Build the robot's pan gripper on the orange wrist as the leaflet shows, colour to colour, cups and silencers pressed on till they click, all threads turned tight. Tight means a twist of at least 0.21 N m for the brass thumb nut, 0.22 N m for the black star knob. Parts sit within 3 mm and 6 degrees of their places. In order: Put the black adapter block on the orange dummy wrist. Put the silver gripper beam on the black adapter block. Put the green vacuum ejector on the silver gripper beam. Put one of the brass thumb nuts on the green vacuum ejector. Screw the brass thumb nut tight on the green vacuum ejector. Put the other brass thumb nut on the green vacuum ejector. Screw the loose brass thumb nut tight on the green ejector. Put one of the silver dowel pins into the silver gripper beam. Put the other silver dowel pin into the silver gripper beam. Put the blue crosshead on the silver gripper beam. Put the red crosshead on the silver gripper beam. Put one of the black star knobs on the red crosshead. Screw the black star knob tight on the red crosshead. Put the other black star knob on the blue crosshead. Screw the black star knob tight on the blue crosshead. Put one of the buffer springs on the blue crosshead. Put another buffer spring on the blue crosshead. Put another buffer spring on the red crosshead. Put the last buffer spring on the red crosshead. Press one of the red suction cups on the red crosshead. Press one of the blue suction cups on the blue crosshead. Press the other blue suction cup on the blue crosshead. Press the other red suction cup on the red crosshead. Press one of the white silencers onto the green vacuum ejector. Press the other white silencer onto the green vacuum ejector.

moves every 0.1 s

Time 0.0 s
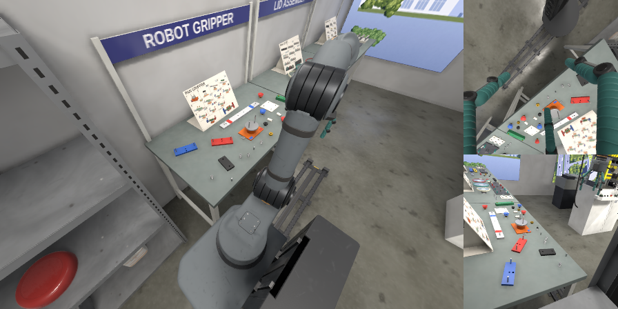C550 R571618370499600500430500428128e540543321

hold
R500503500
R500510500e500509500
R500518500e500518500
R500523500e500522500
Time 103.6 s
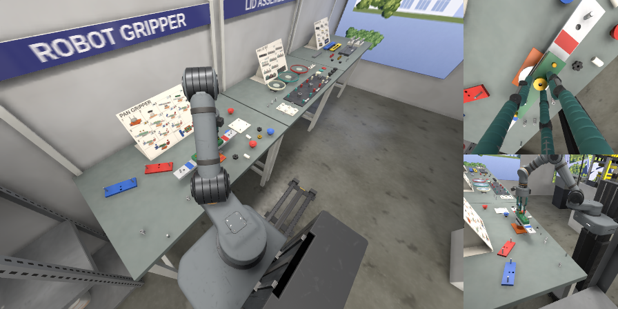C550 R473667406500600500582500557038e480560358

R501487501
R503475501500498500503
R509476501500486500500
R515487502500473500500
R520494504500465500500
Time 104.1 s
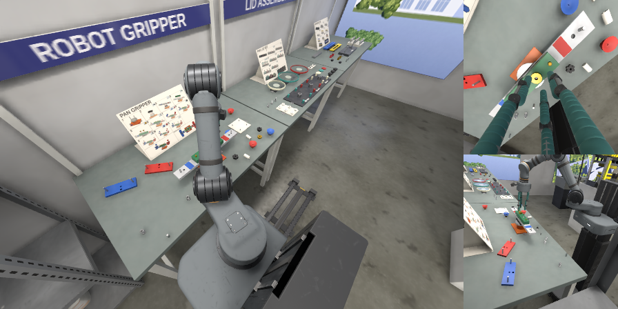C550 R477658407500600501568500573041e483556356

R522499504499462500500
R523501504499462500500
R522503505500462500500
R522505504500461500500
R523507504500461500500
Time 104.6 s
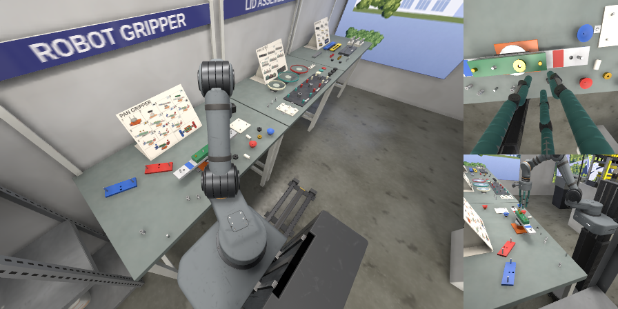C550 R489659409500600500502500600041e492556358

R524511505500461500500
R523514505500462500500
R523516504500462500500
R523518504500461500500
R523520504500461500500
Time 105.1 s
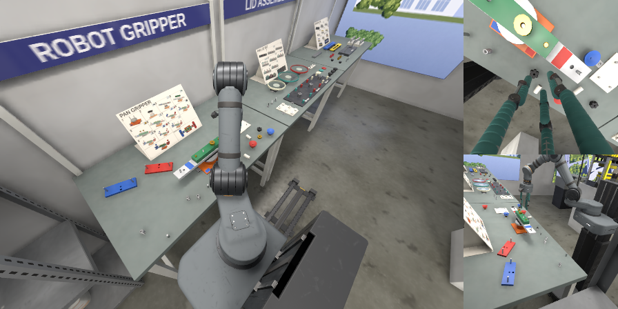C550 R502667412500600500434500575041e501559364

R523521505500461500500
R522523505500462500500
R523524504500462500500
R522524504500464500500
R519521504501468500500
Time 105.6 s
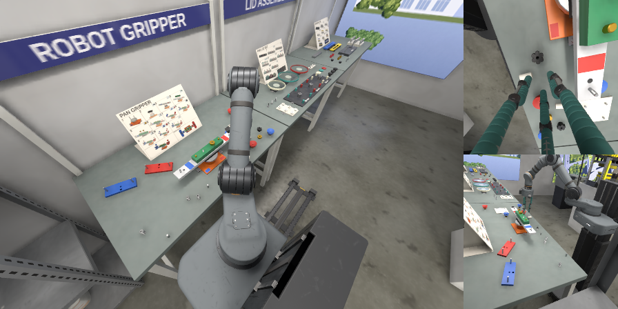C550 R514680414500600499401500513041e511566372

R514516503501476500500
R509510502500484500500
R504505501500492500500
hold
R500500499
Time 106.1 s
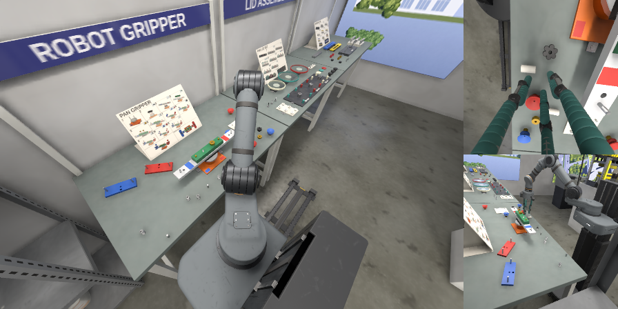C550 R519685415500600500401500486041e514569374

hold
B500499500
B500492500
B501479500
B501464500
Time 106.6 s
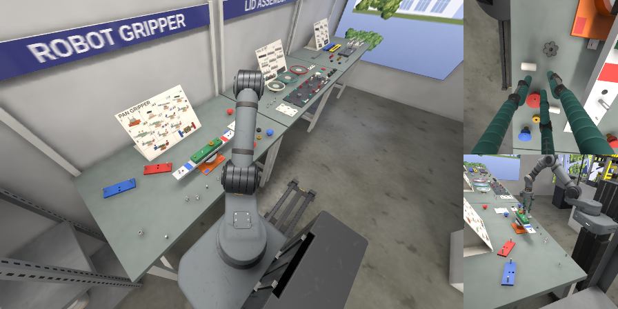C550 R519684415500600500401500486041e515568375

B501452501
B503445501
B503443500
B501445500
B501450501
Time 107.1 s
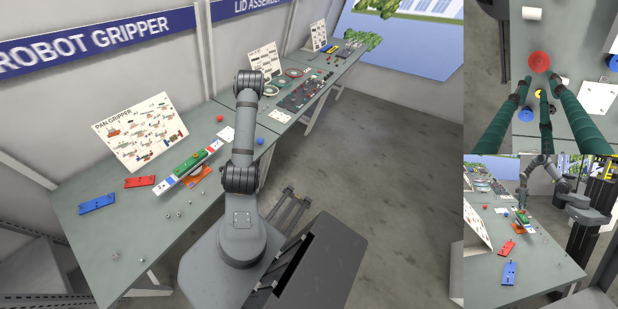C550 R519685414500600500401500487041e515569374

B502459501
B501473500
B500488500
hold
hold
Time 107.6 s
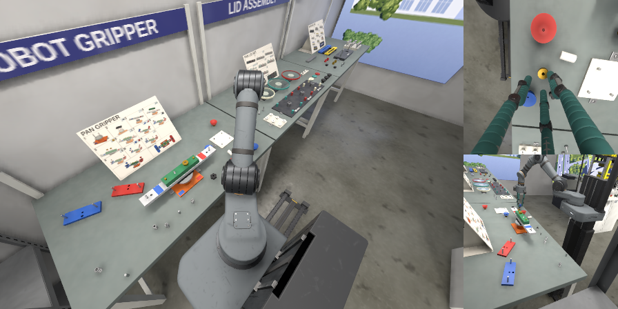C550 R519685415500600500401500487041e514569374

hold
hold
hold
hold
hold
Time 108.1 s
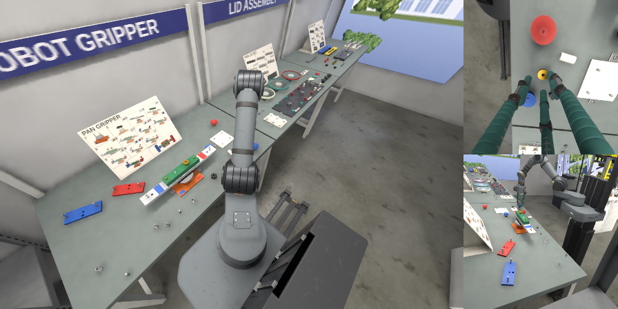C550 R519685415500600500401500487041e514569374

hold
R500500500500494500500
R499500499500487500500
R499500499500484500500
R499500499500484500500
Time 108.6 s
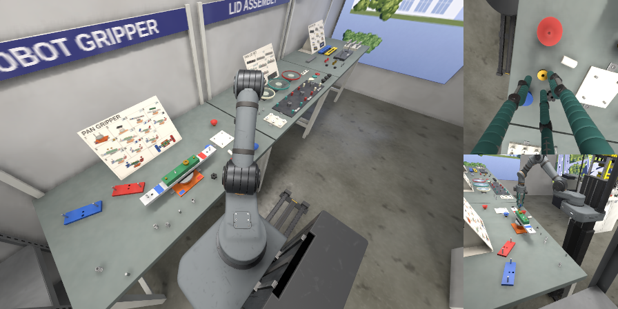C550 R519685415500600500403500474041e515568374

R499501498500483500500
R499501498500483500500
R499500499500484500500
R499499500500486500500
R499500500500490500500
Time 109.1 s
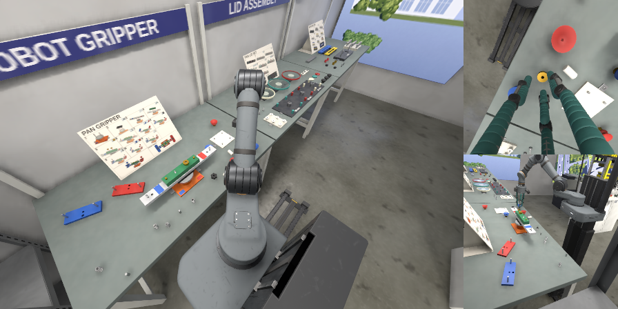C550 R518685414500600500417500444041e515568374

R499500499500493500500
hold
R500500500
hold
hold
hold
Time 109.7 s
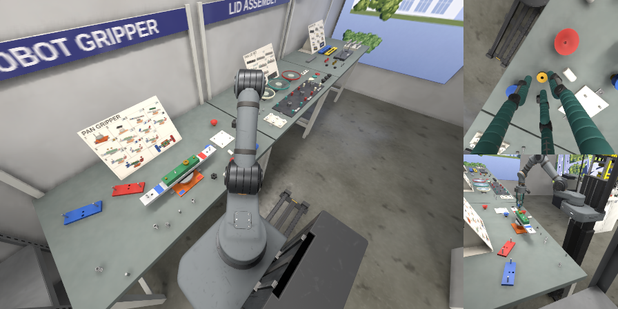C550 R518685414500600500421500439041e515568374

R499509502
R498517504
R498520503499500500500
R499518502
R499515500
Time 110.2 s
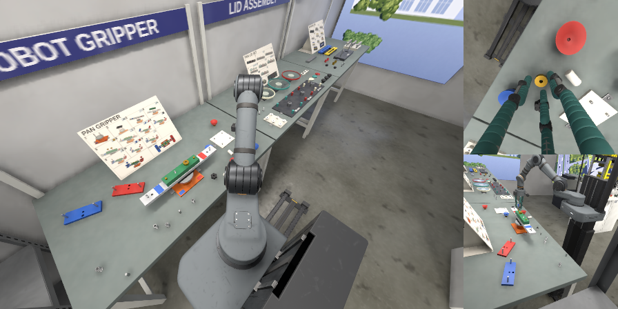C550 R517694415500600499421499439041e515574378

R500512500
R500507500
hold
hold
R500500499500500500476
hold
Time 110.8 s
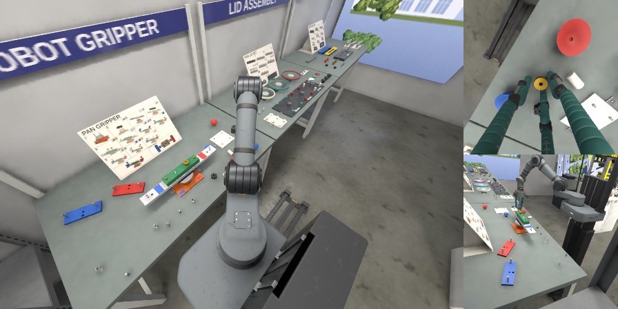C550 R517696415500600499421500439041e515576380

hold
hold
hold
hold
hold
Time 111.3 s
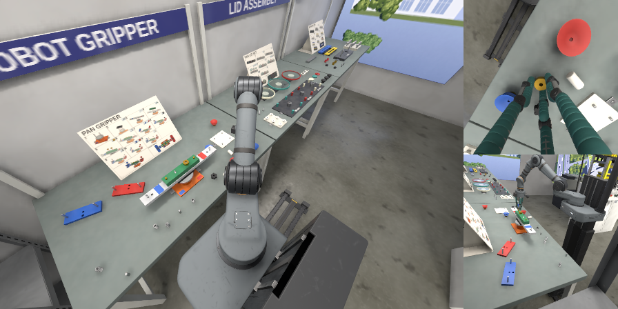C550 R517696415500600499421500439028e515576379

hold
hold
hold
R496487498500497500500
R491473495500493500500
R480468487500485500500
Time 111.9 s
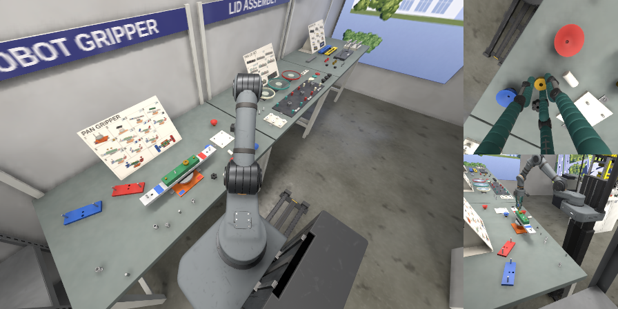C550 R515690414500600500424500435027e513571376

R469470479500477500500
R463473476500470500500
R461475475499466500500
R461477474498466500500
R460477474498467500500
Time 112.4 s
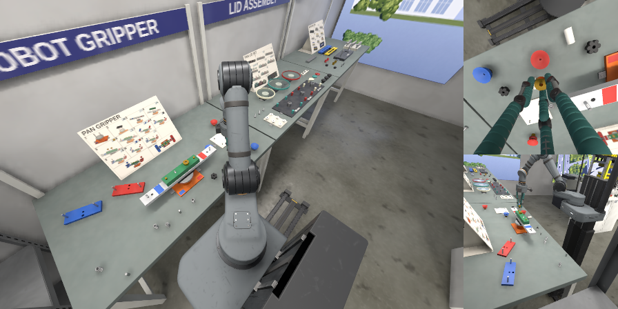C550 R496676401500600501470501405027e502557363

R458478473499466500500
R458480473499466500500
R458482472499466500500
R457484472499465500500
R457485472499464501500
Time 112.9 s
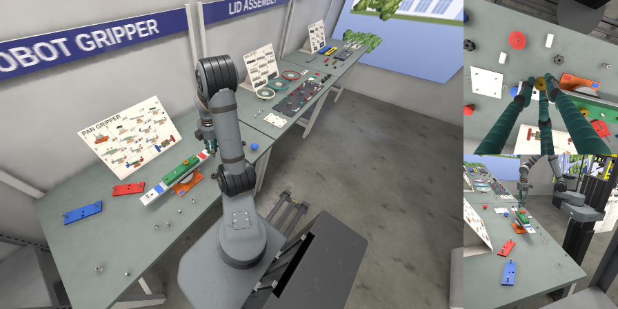C550 R474665386500600501534500406027e491550348

R457485471499465501500
R457484471499465500500
R456485471499464500500
R455488472499464500500
R457492473500465500500
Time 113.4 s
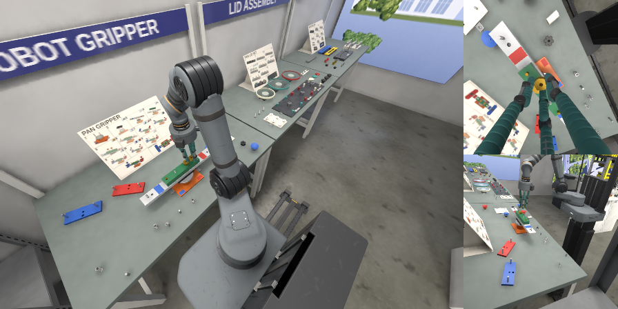C550 R450657370501600500586499449027e481547337

R461498475500468501500
R465503477499472501500
R472506481499477501500
R478507486500482501500
R485505490500488501500
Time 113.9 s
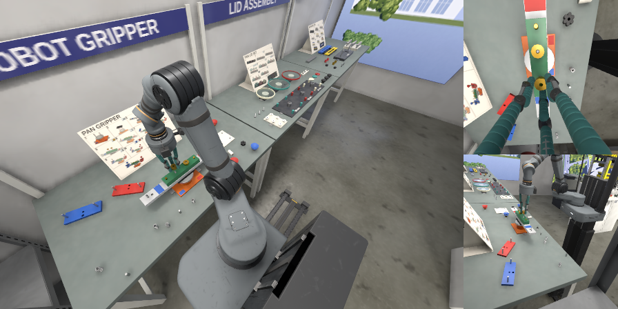C550 R433659359500600500600500496027e471548333

R491503494500493500500
R496501498500496500500
hold
R500500500
hold
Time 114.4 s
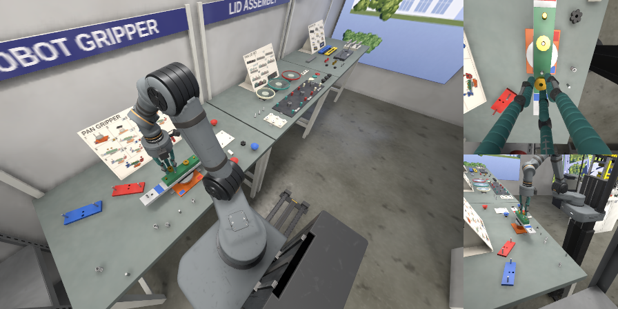C550 R430659357500600500600500504027e469549333

hold
hold
hold
R505504504
R509509507
R507510506
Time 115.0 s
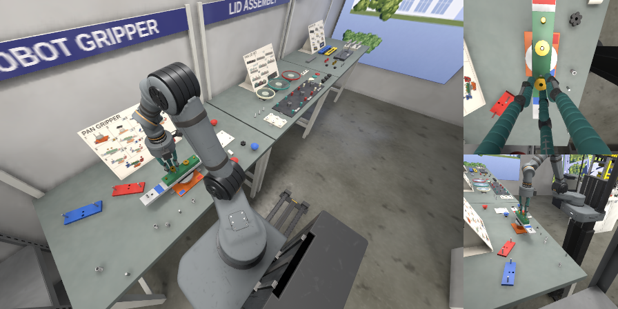C550 R433662359500600500600500503027e469549334

R503508503
R500506500
R500506499
R500506500
R500505500
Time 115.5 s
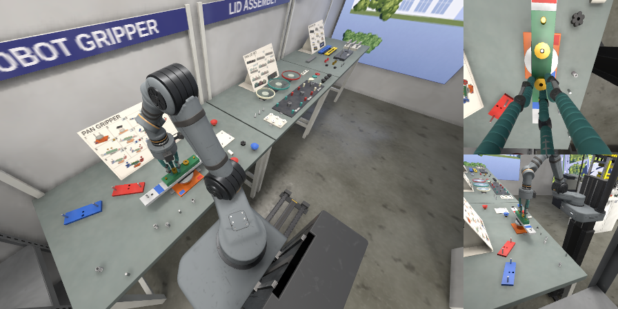C550 R433666360500600500600500503027e468551336

hold
hold
R500501499500524500500
R500501499500549500500
R500500499500558500500
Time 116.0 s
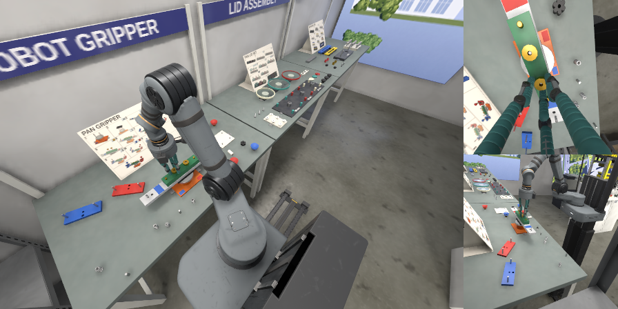C550 R433666360500600500591500458027e467550336

R500500499500559500500
R500500499500559500500
R500500499500559500500
R500500500500559500500
R499500500500558500500
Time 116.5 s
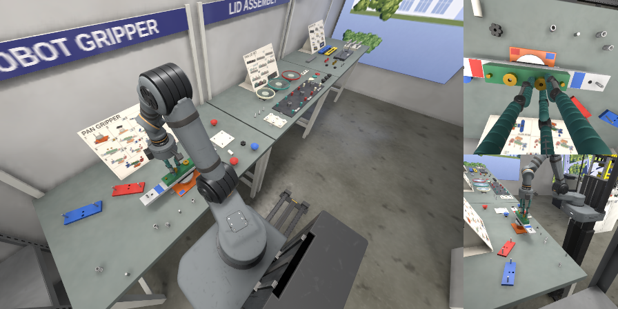C550 R433666360500600500513500401027e465550334

R499500500500557500500
R499500500500557500500
R499500500501559500500
R499500500501559500500
R499500500500558500500
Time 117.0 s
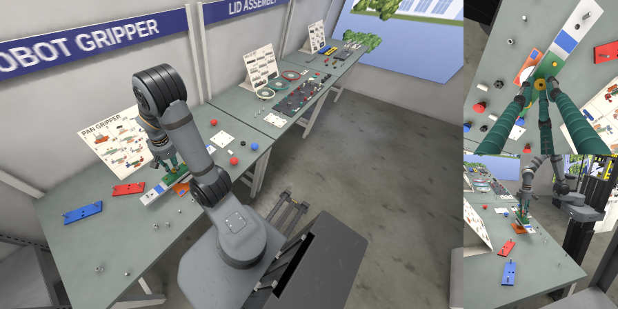C550 R433666359500600500417500444027e462549332

R500500501500558500500
R500500501501558500500
R500500501501559500500
R500500501500558500500
R500500501501558500500
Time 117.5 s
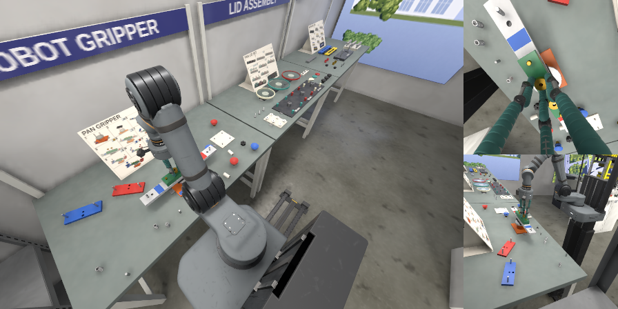C550 R433666359500600499419500558027e460549330

R500500501501559500500
R501500501500558500500
R501500501500558500500
R501500501501558499500
R501500501500558499500
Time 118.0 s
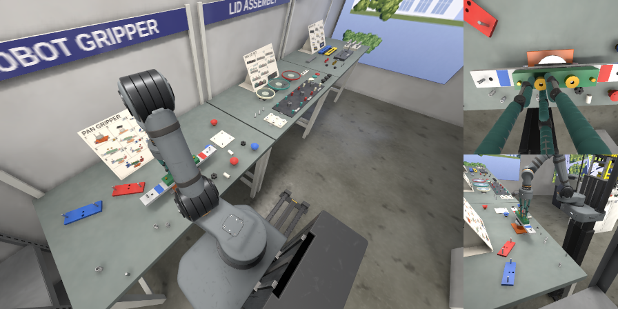C550 R433666359500600500516501599027e457549327

R501500501500554500500
R502500501501533499500
R502500500500512499500
hold
hold
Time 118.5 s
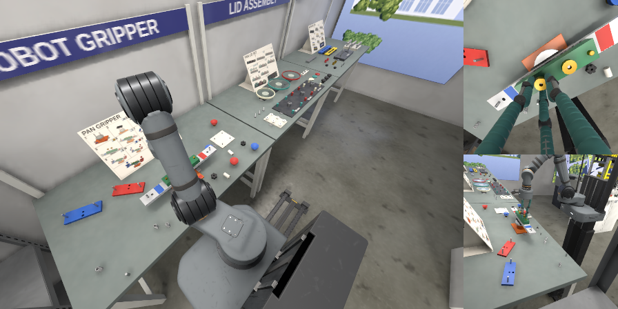C550 R433666359500600500555500584027e456550326

R502500500500499500511
hold
R502500500500499499500
R500501500
hold
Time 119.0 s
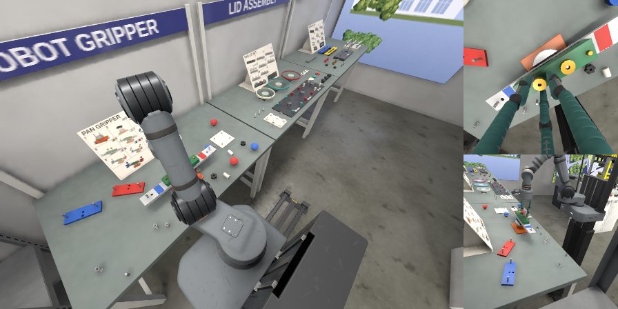C550 R433666359500600500554500584039e456550326

hold
R500499500500487500500
R500499500500465500500
R500500500500450500500
R500501500500446500500
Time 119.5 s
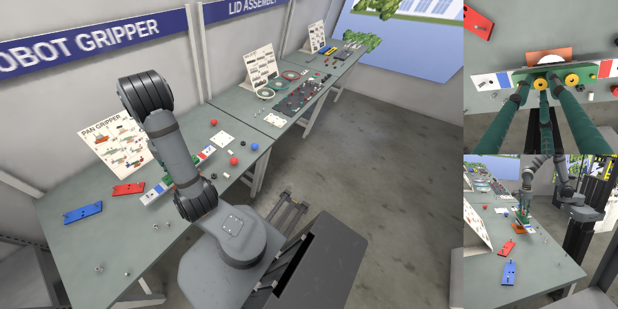C550 R433666359500600500502500600038e456550327

R500500500500446500500
R500500500499445500500
R500500500499446500500e508499509
R500500500499445500500
R501500500499445500500
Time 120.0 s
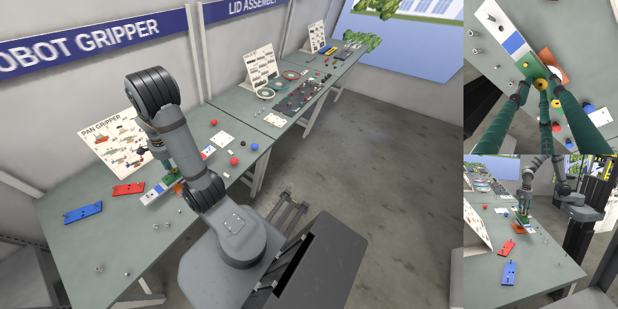C550 R433666359501600500414501552038e459549330

R500500500499446501500
R499500500499445501500
R500500500500445500500
R500500500500446500500
R500500500499445500500
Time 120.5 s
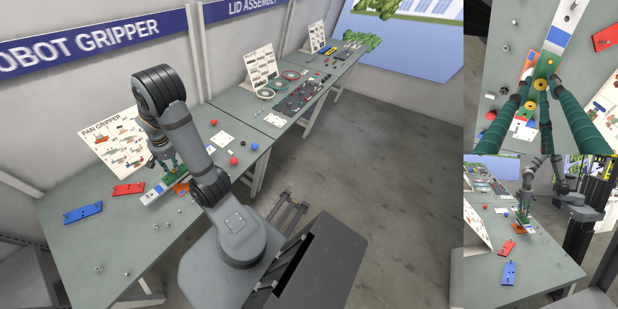C550 R433666360500600500412500452038e462549332

R500500500499445500500
R500500500500445500500
R500500500500446500500
R500500500499446500500
R500500500499445500500
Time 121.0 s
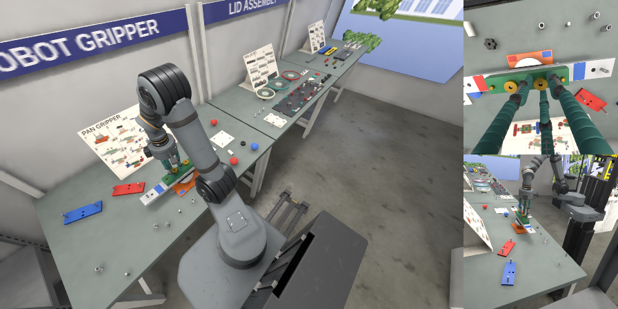C550 R433666360500600500487500401038e464550334

R500500500500445500500
R500500500500445500500
R500500500500445500500
R500500500500457500478
R500500500500480500500
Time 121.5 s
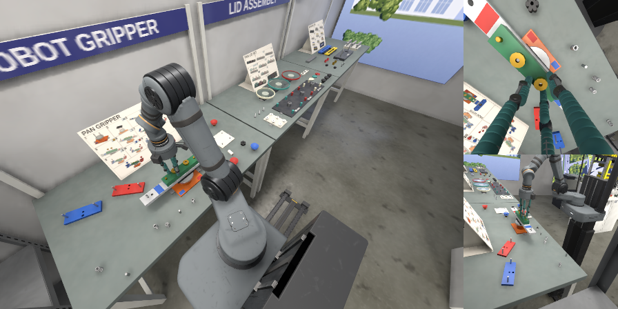C550 R433666359500600500577500436037e466550335

hold
hold
hold
hold
hold
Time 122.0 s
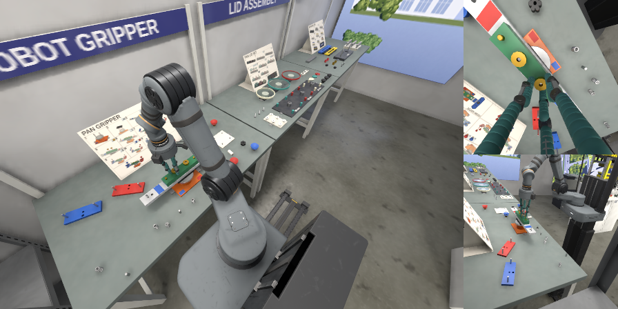C550 R433666359500600500578500437027e466550335

hold
R499500500499513500500
R499500500499537500500
R499500500500554500500
R499500500500559500500
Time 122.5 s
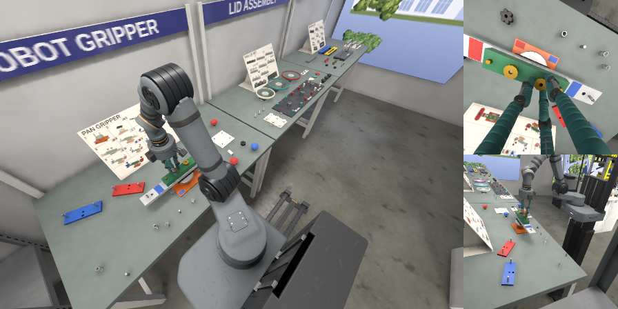C550 R433666359501600500529500404027e465550335

R499500500500559501500
R499500500500559501500
R499500500500559500500
R499500500500559500500
R500500500501558500500
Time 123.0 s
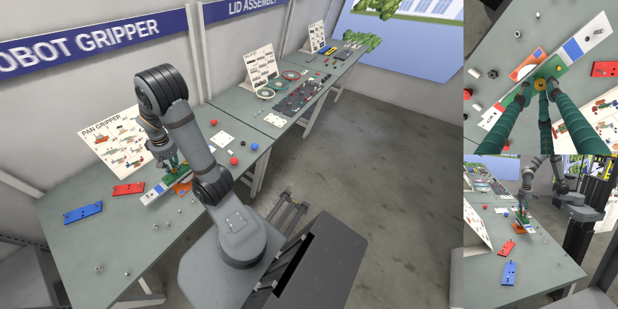C550 R433666359500600499434500425027e463549333

R500500501501558500500
R500500501501559500500
R500500501501559500500
R500500501501558500500
R500500501501559500500
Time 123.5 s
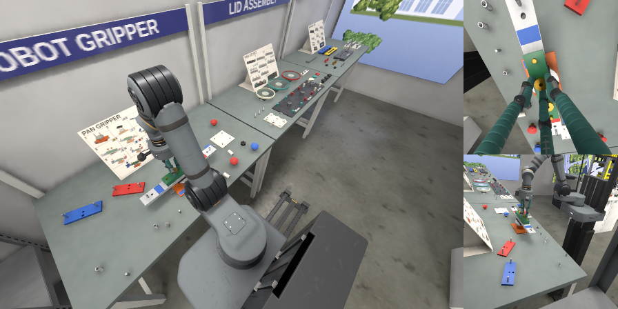C550 R433666359500600499407500537027e460549331

R500500501501560500500
R501500501501559500500
R501500501501559500500
R501500501501559499500
R501500501501559499500
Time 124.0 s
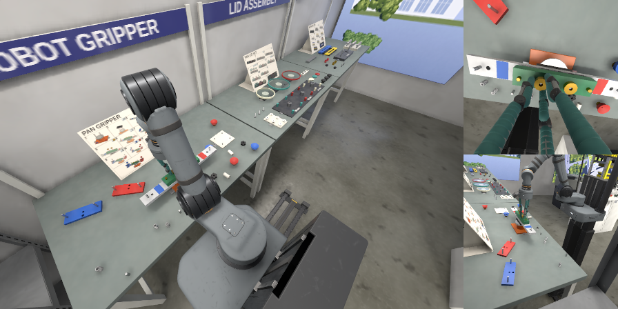C550 R433666359500600499482501598027e458549328

R501500500501559499500
R501500500500559499500
R501500500500559499500
R501500500500545499500
R501500500500521499500
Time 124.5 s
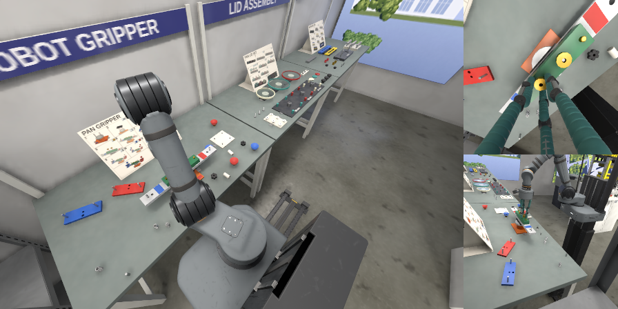C550 R433666360500600500576501565027e456550326

R501500500500506499500
hold
hold
R501500500500499499511
hold
